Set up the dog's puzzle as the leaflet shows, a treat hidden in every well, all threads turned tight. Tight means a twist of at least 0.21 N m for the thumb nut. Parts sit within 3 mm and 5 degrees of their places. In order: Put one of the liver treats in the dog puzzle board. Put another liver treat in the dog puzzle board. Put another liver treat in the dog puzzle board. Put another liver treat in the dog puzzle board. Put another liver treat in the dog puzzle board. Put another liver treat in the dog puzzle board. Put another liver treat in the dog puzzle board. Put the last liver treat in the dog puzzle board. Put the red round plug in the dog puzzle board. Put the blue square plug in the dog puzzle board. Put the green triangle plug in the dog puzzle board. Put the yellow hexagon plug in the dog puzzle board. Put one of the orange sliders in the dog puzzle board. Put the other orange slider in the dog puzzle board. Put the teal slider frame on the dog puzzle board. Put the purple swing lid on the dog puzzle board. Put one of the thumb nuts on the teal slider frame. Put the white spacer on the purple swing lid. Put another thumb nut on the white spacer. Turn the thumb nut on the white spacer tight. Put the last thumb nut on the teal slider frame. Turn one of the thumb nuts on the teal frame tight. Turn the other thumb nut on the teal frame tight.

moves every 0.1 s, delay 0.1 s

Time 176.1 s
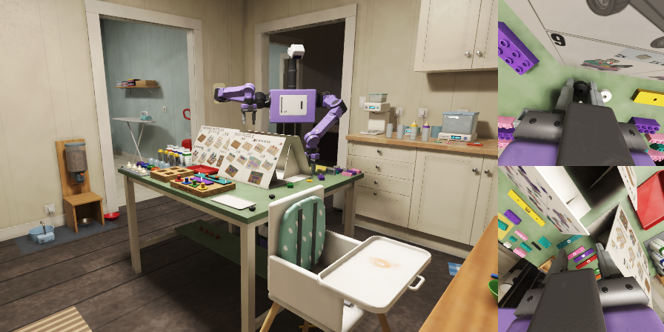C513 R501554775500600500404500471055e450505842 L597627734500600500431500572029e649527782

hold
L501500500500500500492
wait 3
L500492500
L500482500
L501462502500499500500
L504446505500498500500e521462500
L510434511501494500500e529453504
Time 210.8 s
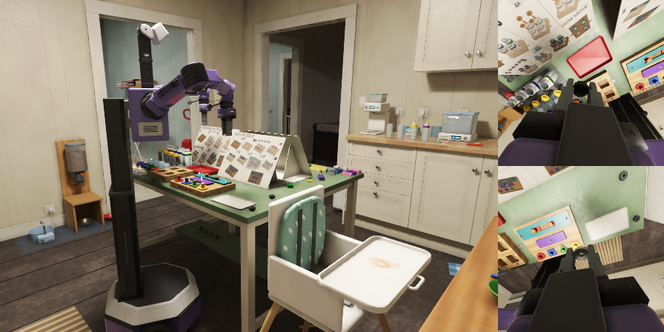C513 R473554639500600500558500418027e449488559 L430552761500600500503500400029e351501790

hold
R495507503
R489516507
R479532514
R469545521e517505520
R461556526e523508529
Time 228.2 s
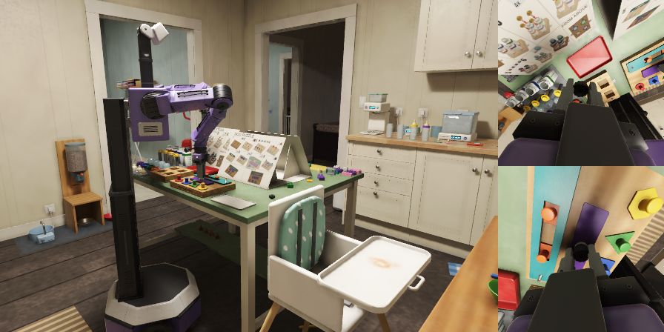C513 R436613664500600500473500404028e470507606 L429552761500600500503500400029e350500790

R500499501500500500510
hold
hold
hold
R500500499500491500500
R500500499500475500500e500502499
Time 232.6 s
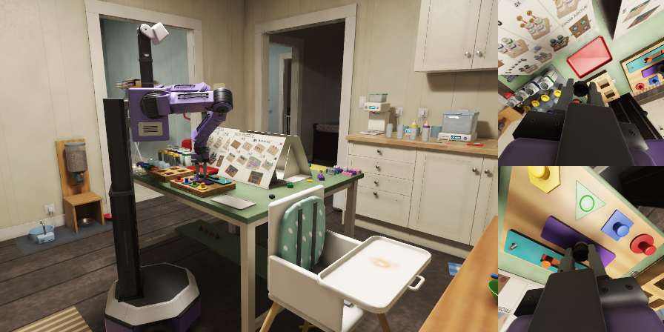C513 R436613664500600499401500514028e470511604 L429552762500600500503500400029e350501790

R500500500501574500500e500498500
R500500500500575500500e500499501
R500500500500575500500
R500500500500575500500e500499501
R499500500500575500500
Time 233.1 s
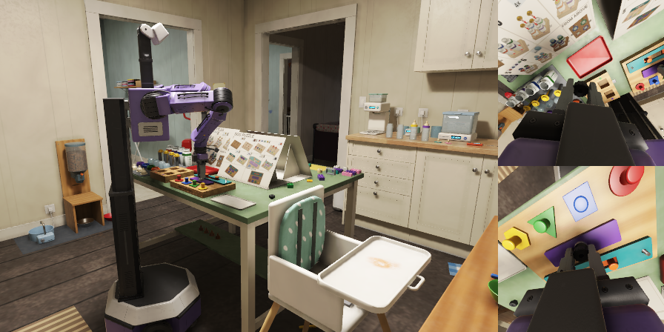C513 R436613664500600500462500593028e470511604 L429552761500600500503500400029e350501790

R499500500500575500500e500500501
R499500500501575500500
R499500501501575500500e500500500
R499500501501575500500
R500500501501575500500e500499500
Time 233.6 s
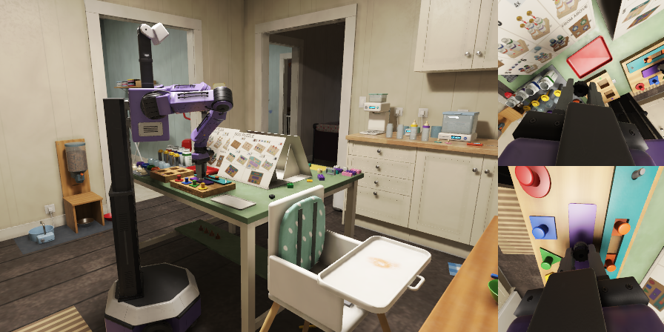C513 R436613664500600500563500578028e470510605 L430552761500600500503500400029e350501790

R500500501501575500500e500499500
R500500501500575500500
R500500501500575500500e500499501
R500500501501575500500
R500500501501575500500e500500499
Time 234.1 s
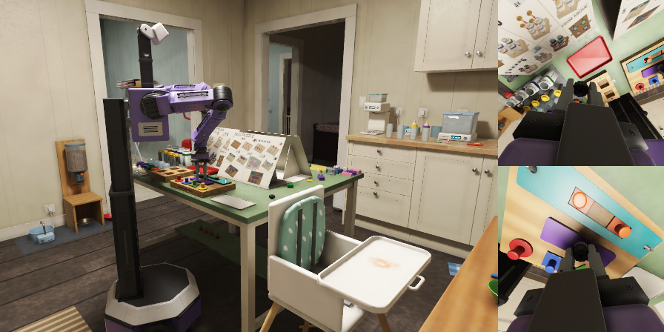C513 R436613664500600499598500483028e470509605 L429552761500600500503500400029e350501790

R500500501501575500500
R500500501500575500500e500501500
R500500501500575500500
R500500501500574500500e500499501
R501500501500566500500
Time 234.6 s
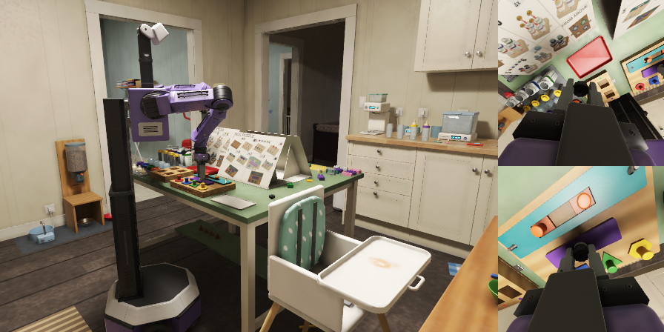C513 R436613664500600500532500405028e470508606 L429552761500600500503500400029e350501790

R501500501500554500500e500500500
R501500500500535500500
hold
hold
hold
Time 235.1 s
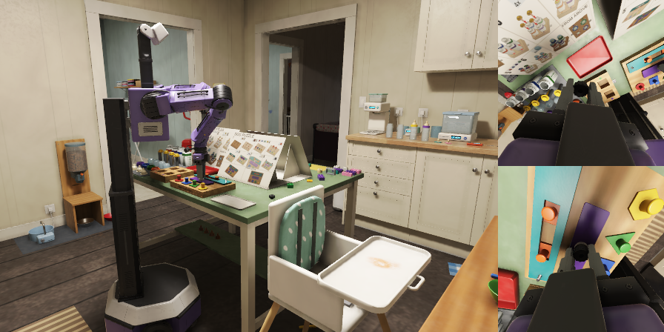C513 R436613664500600500473500404028e470508606 L429552762500600500503500400029e350501790

hold
hold
R501500500500500500510
hold
R500500500
hold
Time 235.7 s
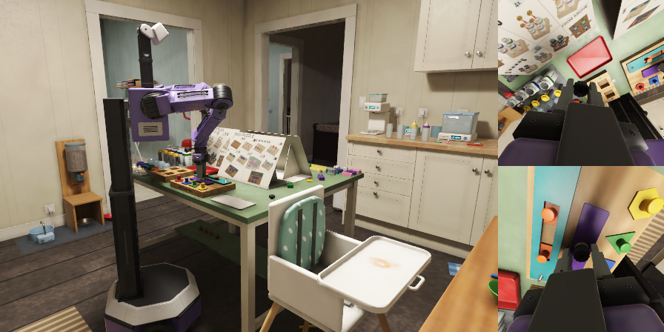C513 R436613664500600500473500404038e470508606 L429552762500600500503500400029e350501790

R499500500500491500500
R499500500500475500500e500502500
R500500500500456499500
R500500500500441500500e500501500
R500500500500432500500e500501500
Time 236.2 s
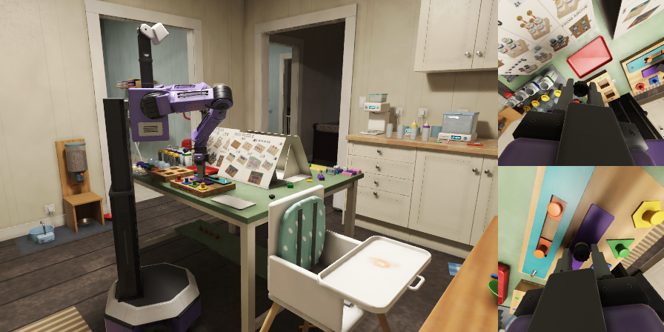C513 R436613664500600500495500400038e470508606 L429552762500600500503500400029e350501790

R500500500500428500500e500503499
R500500500500426500500e500504499
R500500499500425499500
R500500499500425500500e500504498
R500500499500425500500
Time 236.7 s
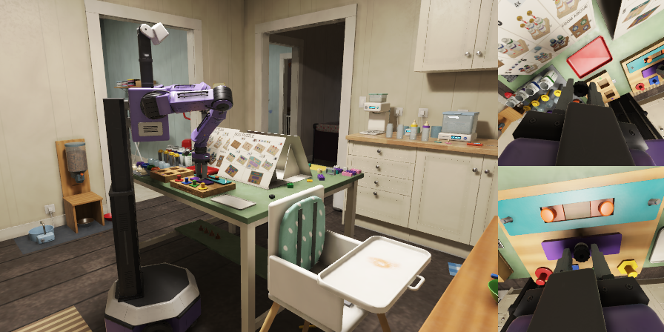C513 R436613664500600500581500442038e470509605 L429552762500600500503500400029e350501790

R500500500500425500500e500503499
R500500500500425500500e500501500
R500500500500425500500e500504499
R500500500500425500500
R500500500500425500500e500504499
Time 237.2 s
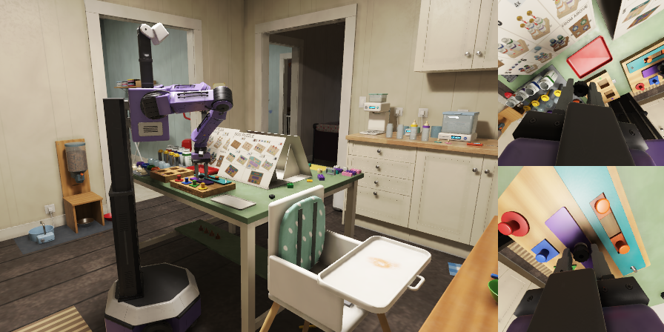C513 R436613664500600500590500543038e470510605 L429552762500600500503500400029e350501790

R500500500500425499500
R500500500500425500500e501502497
R500499500500425500500
R500499500500425500500e500503498
R500500500501425500500
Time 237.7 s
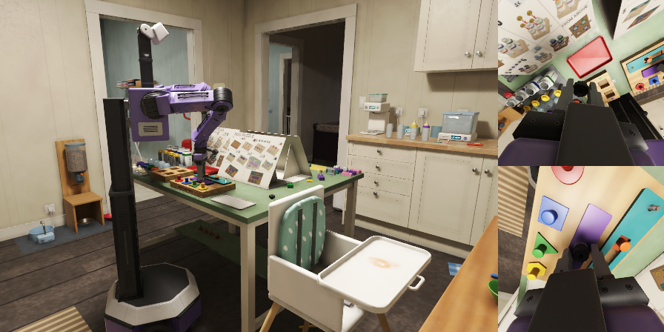C513 R436613664500600500505501600038e470510604 L429552762500600500503500400029e350500790

R500500500501425500500e500505496
R500500500500425500500
R500500500500425500500e500503499
R500500500500425500500e500502499
R500500500500430500500
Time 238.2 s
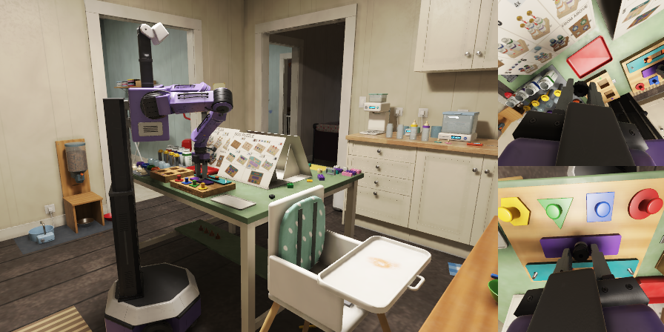C513 R436613664500600500415500553038e470511604 L429552761500600500503500400029e350501790

R500500499500439500500e500502498
R500500499500455500500
R500500500500474500500
R500500500500489500485
hold
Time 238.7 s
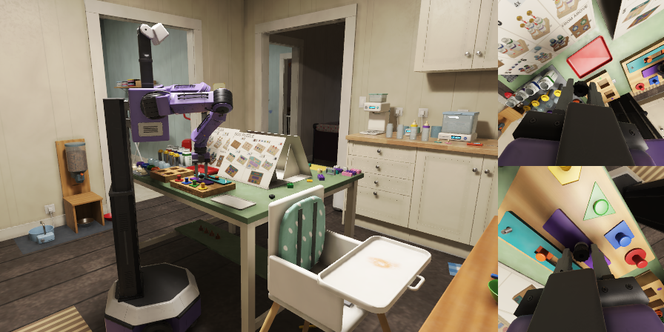C513 R436613664500600500403500477038e470512603 L429552761500600500503500400029e350501790

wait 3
R500500500500500500492
hold
hold
R500500500500517500500
R500500500500534500500e500501500
R500500500500553500500
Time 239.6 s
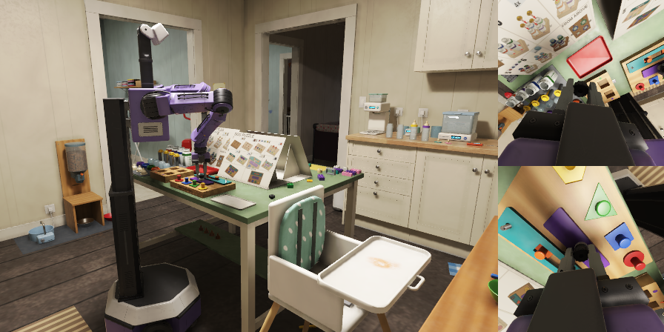C513 R436613664500600500403500478028e470511604 L429552761500600500503500400029e350501790

R500500500500565500500e500501500
R500500500500571500500
R500500500500574500500e500500500
R500500500500575500500
R500500500500575500500e500500500
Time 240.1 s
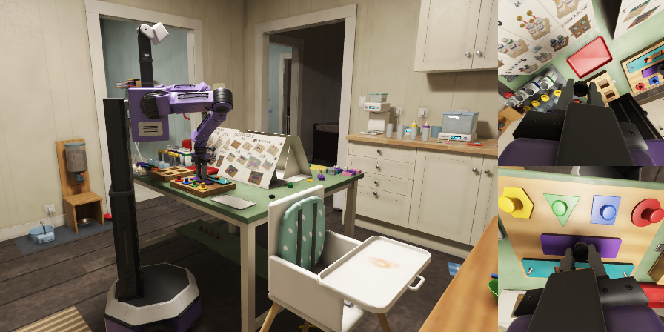C513 R436613664500600500420500560028e470511604 L429552762500600500503500400029e350501790

R500500500500575500500
R499500500500575500500e500499501
R499500500500575500500e500499501
R499500500500575500500
R499500501500575500500e500498502
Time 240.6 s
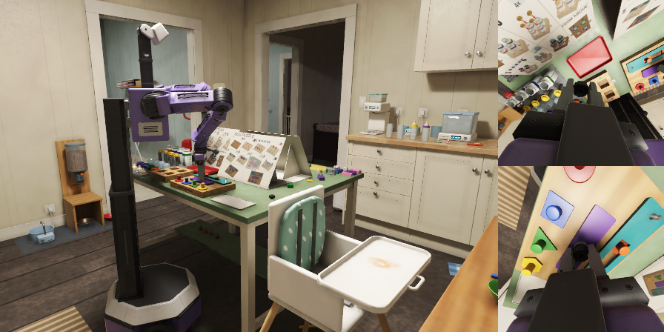C513 R436613664500600500515500599028e470510604 L430552761500600500503500400029e350501790

R499500501500575500500e500500501
R499500501500575500500
R500500501500575500500e500500500
R500500501500575500500
R500500501500575500500e500501500
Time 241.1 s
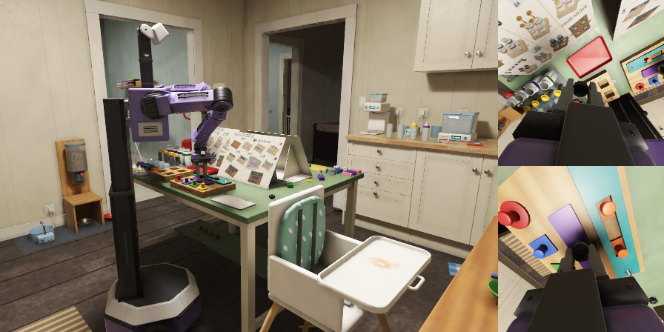C513 R436613664500600500594500535028e470510605 L430552761500600500503500400029e350501790

R500500501500575500500
R500500501500575500500e500501500
R500500501500575500500
R500500501500575500500e500499500
R500500501500575500500
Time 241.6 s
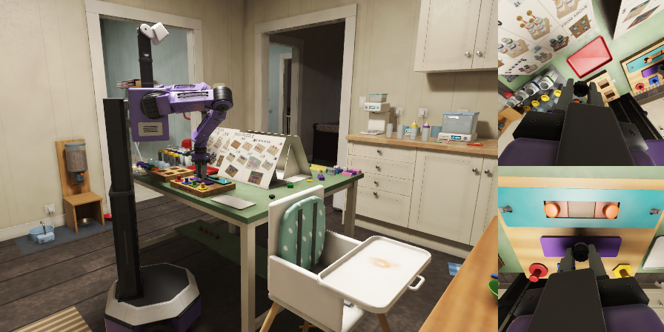C513 R436613664500600500576500435028e470509605 L429552761500600500503500400029e350501790

R500500501500574500500e500499501
R501500501500566500500
R501500501500554500500e500500500
R501500500500535500500
hold
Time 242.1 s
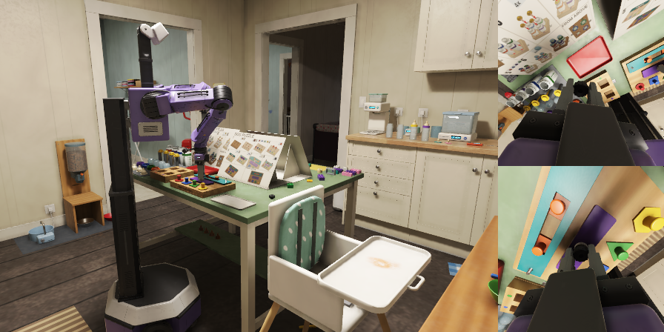C513 R436613664499600500489500401028e470508606 L429552761500600500503500400029e350500790

R501500500500507500500
hold
hold
hold
R501500500500500499510
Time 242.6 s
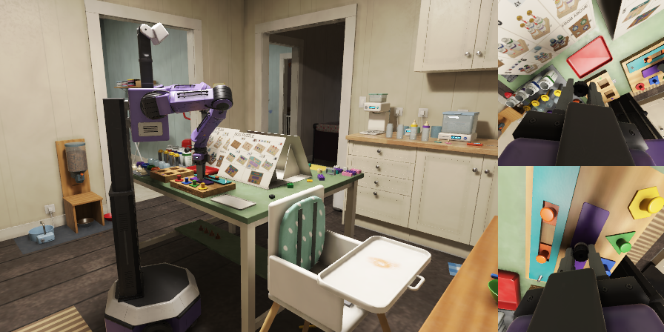C513 R436613664499600500472500404028e470508606 L429552762500600500503500400029e350501790

hold
R500500500
hold
R499500500500491500500
R499500500500475500500e501502497
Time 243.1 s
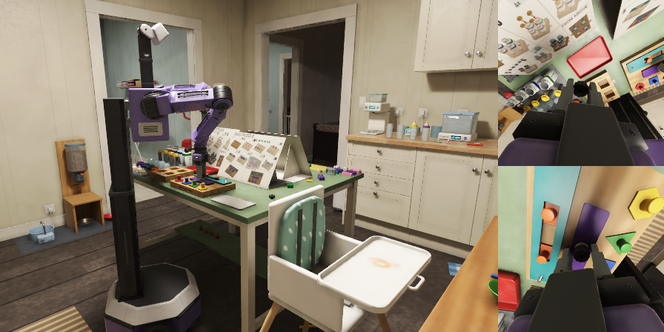C513 R436613664500600500473500404038e470508606 L429552762500600500503500400029e350501790

R500500500500456500500
R500500500500441500500e500503499
R501500500500431500500e500501499
R500500500500427500500e500502499
R500500500500426500500e500504498
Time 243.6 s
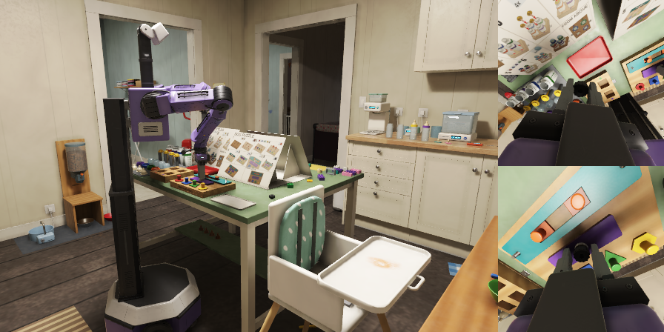C513 R436613664500600500541500409038e470509606 L430552762500600500503500400029e350500790

R500500500500425500500
R500500499499425500500e501503497
R500500499500425500500
R500500500500425500500e500503499
R500500500500425500500
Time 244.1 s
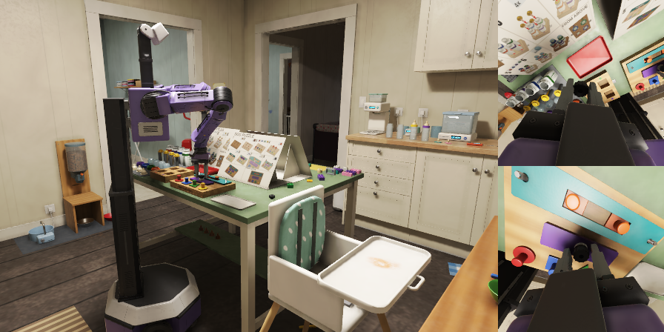C513 R436613664500600500600500492038e470510605 L429552762500600500503500400029e350501790

R500500500500425499500e500502500
R500499500500425499500
R499500500500425500500e500504499
R500500500500425500500
R500500500500425500500e500505498
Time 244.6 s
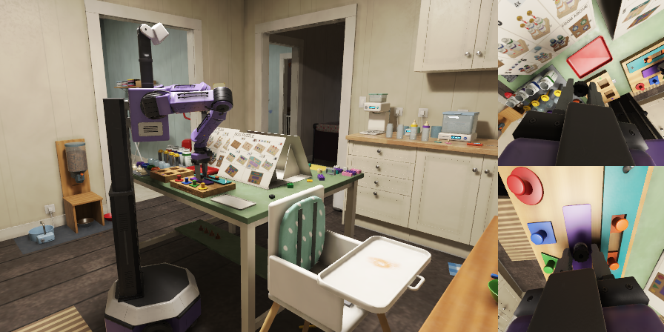C513 R436613664500600500555500583038e470510605 L429552762500600500503500400029e350501790

R500500500500425500500
R500500500500425500500e500503499
R500500500500425500500
R500499500500425500500e500503498
R500499500500425500500
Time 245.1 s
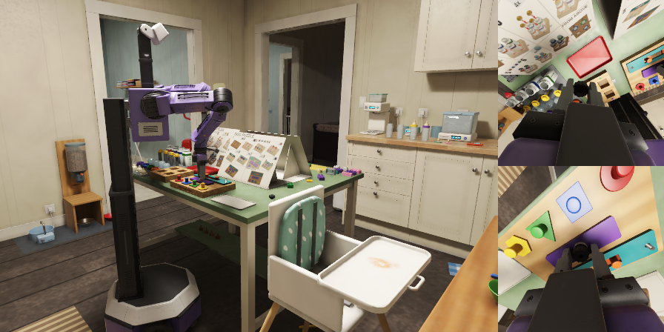C513 R436613664500600500454500589038e470511604 L429553762500600500503500400029e350501790

R500500500500425500500e501503496
R500500499500425500500
R500500499500430500500e500503498
R500500499500439500500
R500500500500456500500
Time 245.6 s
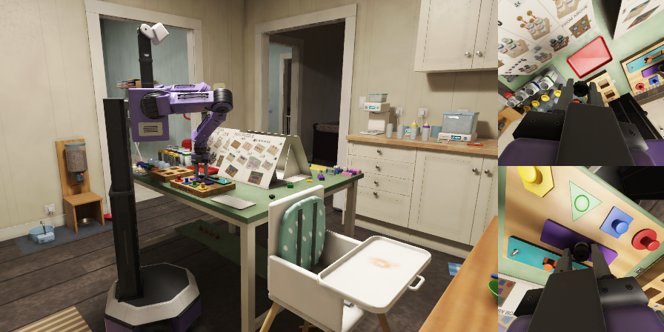C513 R436613664500600500400500505038e470511604 L429552762500600500503500400029e350501790

R500500500500474500500
R500500500500489500485
hold
hold
hold
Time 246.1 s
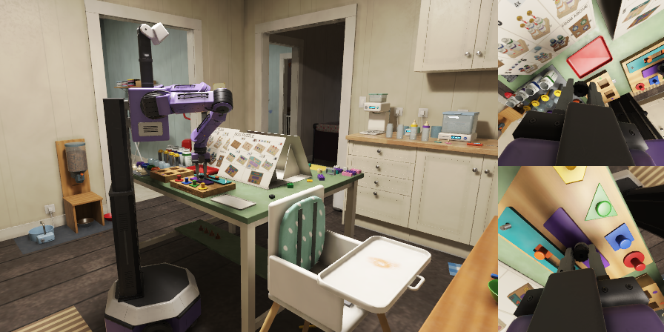C513 R436613664500600500403500474028e470511604 L429552762500600500503500400029e350501790

hold
R500500500500500500492
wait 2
R500500500500517500500e501502496
R500500500500534500500
R500500500501553500500e500500499
R500500500501565500500e500498500
R500500500501571500500e500498500
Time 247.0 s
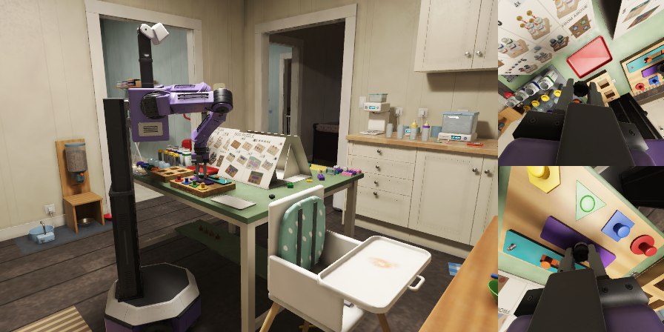C513 R436613664500600500401500513028e470511604 L429552762500600500503500400029e350501790

R500500500500574500500e500499501
R500500500500575500500
R500500500500575500500e500499501
R500500500500575500500
R500500500500575500500e500501500
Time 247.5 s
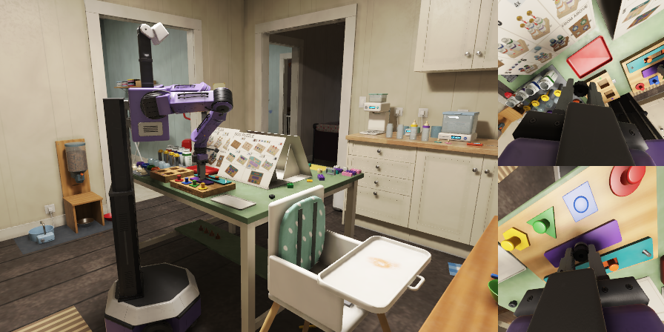C513 R436613664500600500462500593028e470511604 L429552761500600500503500400029e350501790

R500500500500575500500
R500500500500575500500e500500500
R500500501500575500500
R500500501500575500500e500499501
R500500501501575500500e500499500
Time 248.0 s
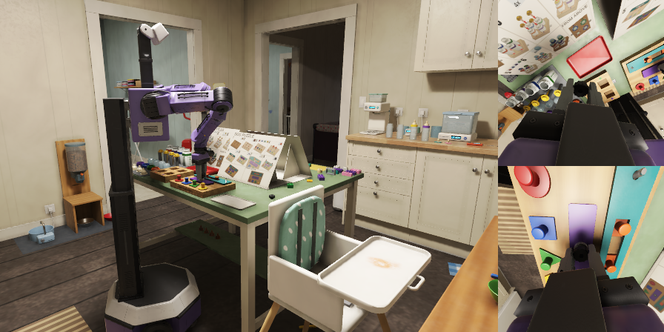C513 R436613664500600500563500578028e470510605 L429552761500600500503500400029e350501790

R500500501501575500500e500501499
R500500501500575500500
R500500501500575500500e500500500
R500500501500575500500
R500500501500575500500e500500500
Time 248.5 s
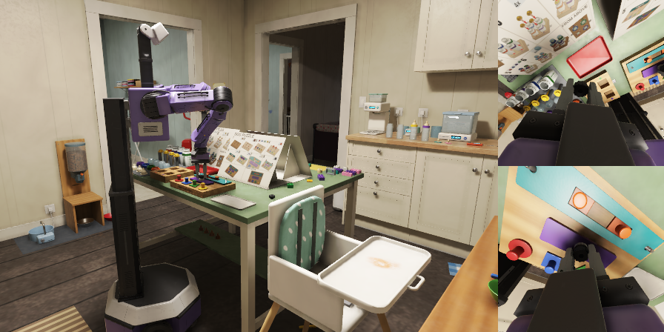C513 R436613664500600500599500483028e470509605 L429552761500600500503500400029e350500790

R500500501500575500500e500501500
R500500501500575500500
R500500501500576500500e500499501
R500500501500574500500
R500500501500566500500e500500500
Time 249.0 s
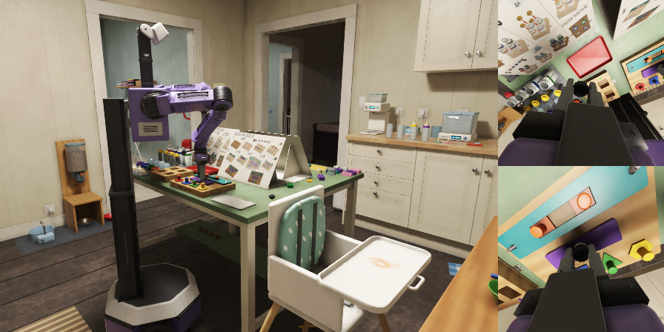C513 R436614664499600500532500405028e470509606 L429552761500600500503500400029e350500790

R500500501500554499500
R500500500500535499500
hold
R500500500500507500500
hold
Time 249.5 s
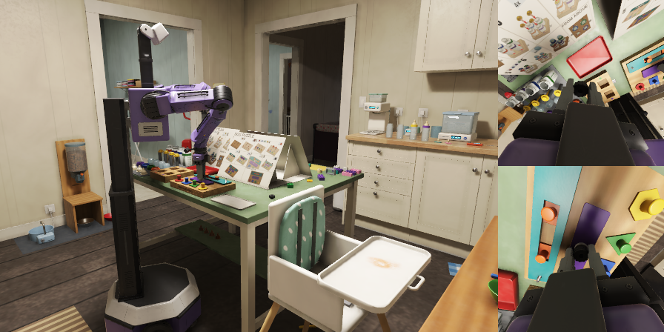C513 R436614664500600500474500404028e470509606 L429552762500600500503500400029e350501790

hold
hold
R500500500500500500510
hold
hold
hold
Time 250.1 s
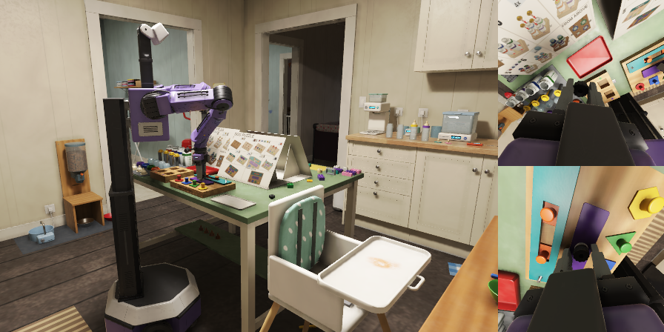C513 R436614664500600500472500404038e470508606 L429552762500600500503500400029e350501790

R500500500500491500500
R500500500500475500500e500503499
R500500500500456500500
R500500500500441500500e501503496
R500500500500432500500
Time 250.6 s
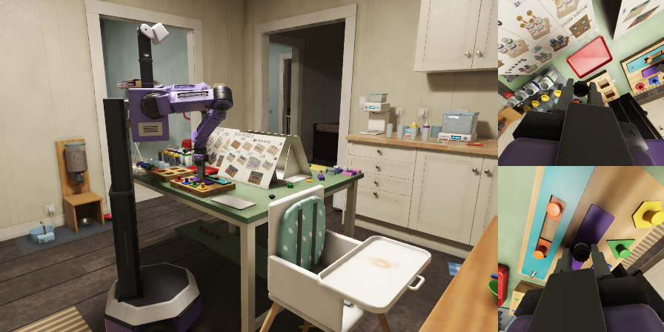C513 R436614664500600500494500400038e470509606 L429552762500600500503500400029e350501790

R500500500500427500500e500503499
R500500500500425500500
R500500500500425500500e500502499
R500500500500425500500e500502499
R500500500500425500500e500502499
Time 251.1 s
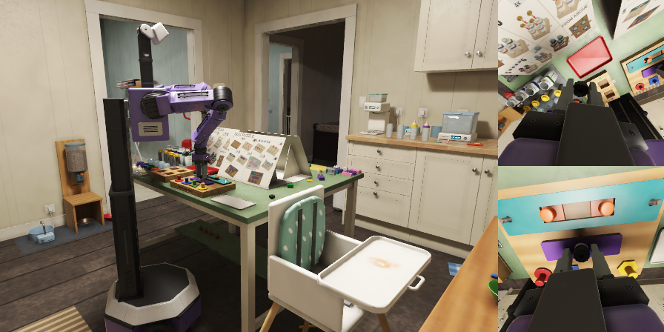C513 R436614664500600500582500442038e470509605 L429552762500600500503500400029e350501790

R500500500500425500500e500503499
R500500499500425500500e500503498
R500500499500425500500
R500500499500425500500e500501499
R500500500500425499500e500502500
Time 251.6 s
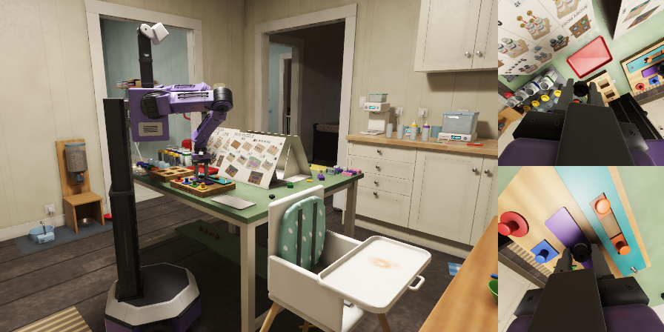C513 R436614664500600500590500544038e470510605 L429552762500600500503500400029e350501790

R500500500500425499500
R500500500500425500500e500501500
R500500500500425500500e500503499
R500500500500425500500
R500500500500425500500e500503499
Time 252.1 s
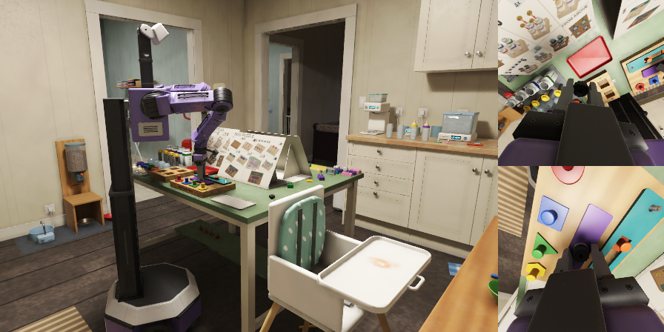C513 R436614664500600500505500600038e470511605 L429552762500600500503500400029e350501790

R500499500500425500500
R500499500500425500500e500503498
R500499500500425500500
R500500500500425500500e501503496
R500500500500430500500
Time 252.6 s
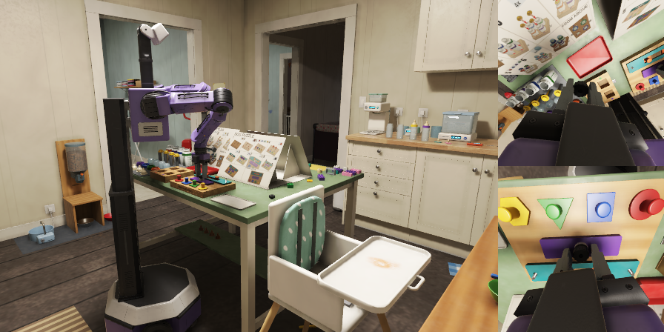C513 R436614664500600500415500553038e470511604 L429552762500600500503500400029e350501790

R500500500500440500500
R500500500500456500500e500502499
R500500500500474500500
R500500500500488500485
hold
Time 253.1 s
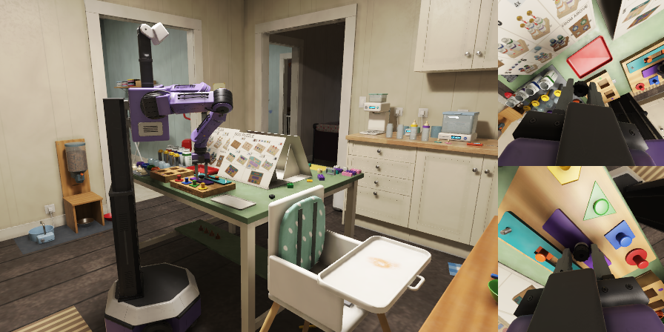C513 R436614664500600500403500477038e470512604 L429553762500600500503500400029e350501790

hold
hold
R500500500500501500492
hold
hold
hold
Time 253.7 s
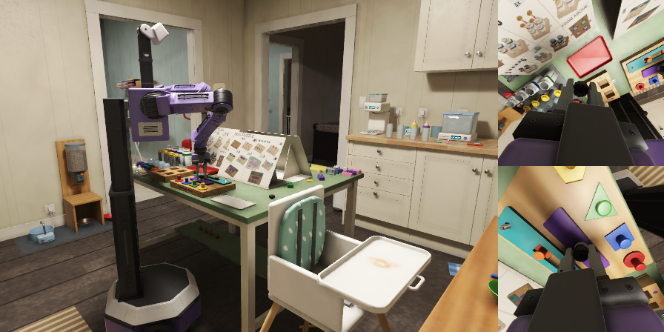C513 R436614664500600500403500474028e470512604 L429552762500600500503500400029e350501790

R500500500500517500500
R500500500500535500500e500500500
R500500500500554500500
R500500500501566500500e500500499
R500500499501572500500
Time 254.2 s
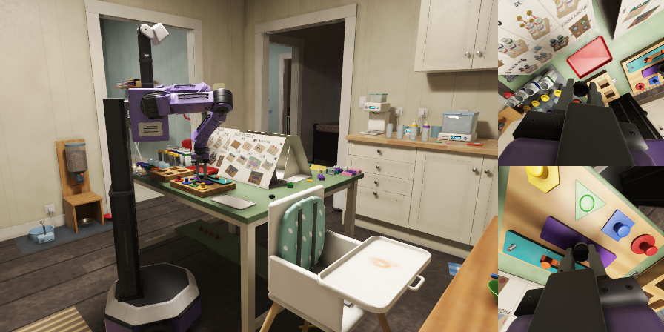C513 R436614664500600500401500514028e470512604 L429553762500600500503500400029e350501790

R500500500501575500500e500500499
R500500500500576500500
R499500500500577500500e500501501
R499501500500577500500
R499501500500577501500e500500500
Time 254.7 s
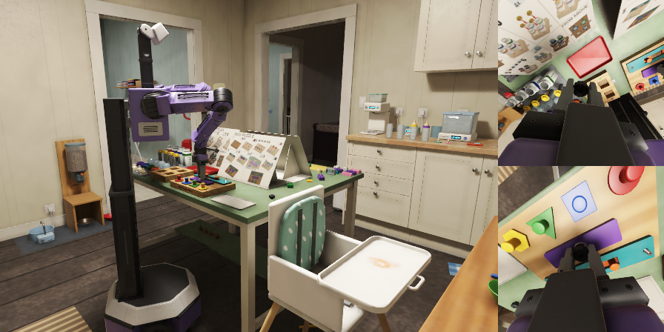C513 R436614664500600500465500594028e470511604 L430552761500600500503500400029e350501790

R499501500500577501500e500499501
R499501500500577500500e500501501
R499501501500576500500
R499501501500576500500e501500499
R499501501501576500500
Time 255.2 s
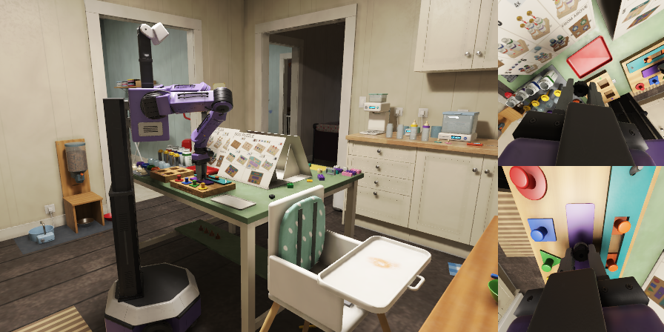C513 R436614664500600500567500575028e470510605 L430552761500600500503500400029e350501790

R499501501501577500500e500500500
R499501501501577500500e500500500
R500501501501575500500
R500501501500567500500e500501501
R500501501500557500500
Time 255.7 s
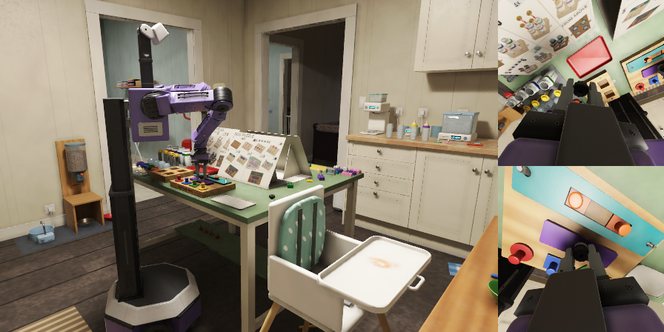C513 R436614664500600500597500477028e470510605 L429552761500600500503500400029e350501790

R500500501500544500500
R500500501500534500500e500502500
R500500501500528500500
R500500501500525500500
R501500501501525500500
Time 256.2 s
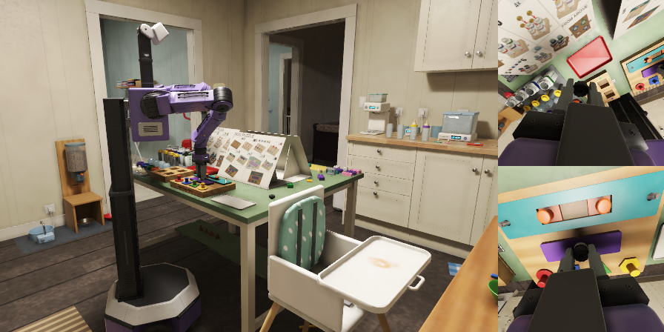C513 R436614664500600499569500427028e470510605 L429552761500600500503500400029e350500790

R501500501501525500500
R501500501500525500500
R501500501500524500500e500500500
R500500500500524500500
R500500500500523500504
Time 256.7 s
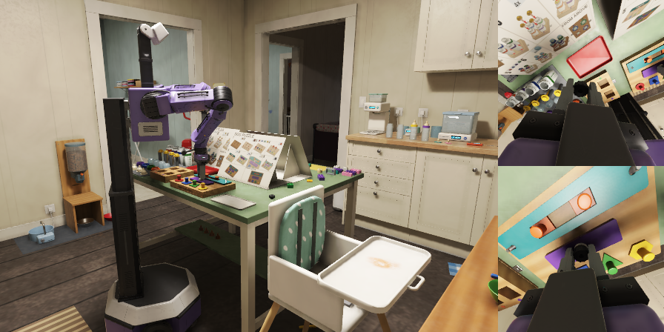C513 R436614664500600500540500408028e470509606 L429552761500600500503500400029e350500790

R500500500500517500500
hold
hold
hold
hold
